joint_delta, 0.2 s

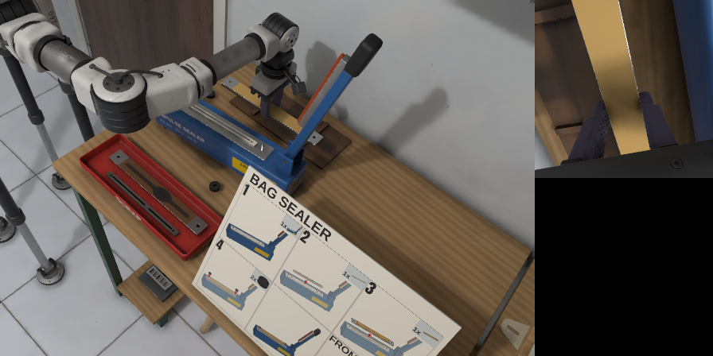R joints 13 93 -91 92 -87 88 -95, 706 302 884, 1 2 -100, -10 -99 -2, 33. Torso joints 610. Base. Camera 1092 -437 1725, -26 53 -81, 83 55 9

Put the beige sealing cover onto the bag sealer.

R583511535615520528510467 T501 B500500500
